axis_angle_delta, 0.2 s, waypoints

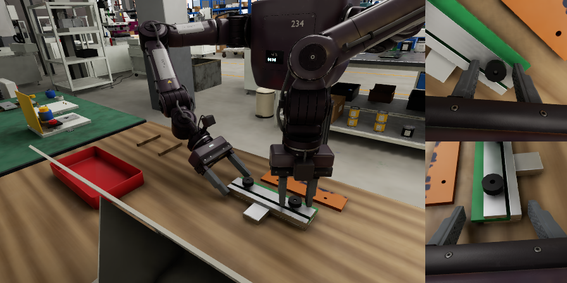R 468 50 871, 1 83 -55, 100 -1 0, 82. L 469 206 889, 0 0 -100, -56 83 0, 43. Base. Camera 894 366 1240, -67 -60 -43, -65 76 -5

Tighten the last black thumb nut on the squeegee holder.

right position: 0.0 0.0 0.0; rotation: -0.04 0.51 -0.86 0.1
left position: 0.1 0.0 0.0; rotation: -0.15 -0.20 -0.97 0.2; gripper: 4.4
